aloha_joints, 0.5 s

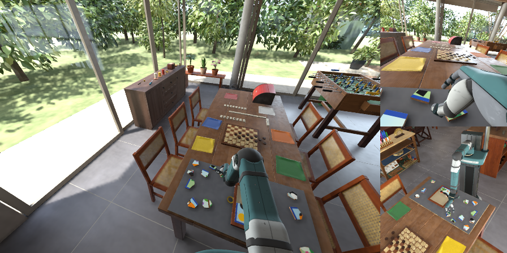R joints 1 75 91 -39 46, 700 29 829, 39 43 -82, 81 -58 9, 28, tips 15 17 124, 15 77 126, 6 44 74. Torso joints 778. Base. Camera 27 183 1744, 79 9 -61, 11 -99 0
[0.009, 1.304, 1.589, -0.681, 0.796, 0.29, 0.015, 0.017, 0.124, 0.015, 0.077, 0.126, 0.006, 0.044, 0.074, 0.778, 0.000, 0.000, 0.000]

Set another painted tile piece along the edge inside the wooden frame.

[-0.032, 1.390, 1.439, -0.659, 0.998, 0.29, 0.015, 0.017, 0.124, 0.015, 0.077, 0.126, 0.006, 0.044, 0.074, 0.778, 0.000, 0.000, 0.000]
